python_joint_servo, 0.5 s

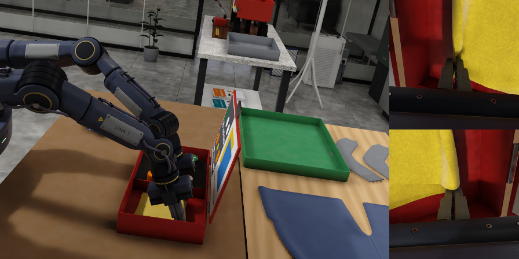R joints -4 77 6 47 -41 41 -62, 730 -105 857, 37 0 -93, 93 1 37, 3. L joints -7 83 14 41 -47 44 -56, 729 21 857, 37 -8 -92, -93 -1 -38, 4. Torso joints 587. Base. Camera 738 -1147 1573, 0 92 -39, 99 6 13
right.servo_j([-0.074, 1.346, 0.097, 0.823, -0.713, 0.716, -1.080])
right.gripper.move(0.003)
left.servo_j([-0.131, 1.444, 0.251, 0.717, -0.820, 0.772, -0.983])
left.gripper.move(0.004)
torso.move(0.587)
base.move(0.000, 0.000, 0.000)

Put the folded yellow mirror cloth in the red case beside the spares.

right.servo_j([-0.078, 1.361, 0.112, 0.752, -0.703, 0.763, -1.115])
right.gripper.move(0.030)
left.servo_j([-0.137, 1.464, 0.274, 0.629, -0.801, 0.830, -1.036])
left.gripper.move(0.030)
